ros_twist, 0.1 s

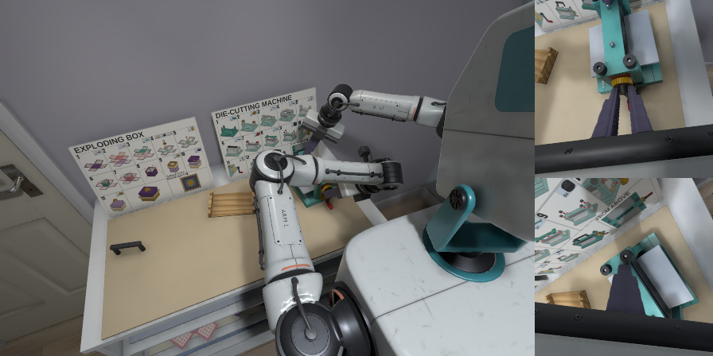R 638 -24 119, 22 27 -94, -58 -74 -35, 0. L 465 -40 81, 56 22 -80, 12 -98 -18, 16. Base. Camera -36 302 784, 67 -17 -73, -31 -95 -6

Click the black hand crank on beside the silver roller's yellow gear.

right_twist: {linear: {x: 0.000, y: 0.000, z: 0.000}, angular: {x: 0.00, y: 0.00, z: 0.00}}
right_gripper: {position: 0.000}
left_twist: {linear: {x: 0.004, y: -0.004, z: 0.000}, angular: {x: 0.00, y: 0.00, z: 0.00}}
left_gripper: {position: 0.031}
cmd_vel: {linear: {x: 0.000, y: 0.000}, angular: {z: 0.00}}
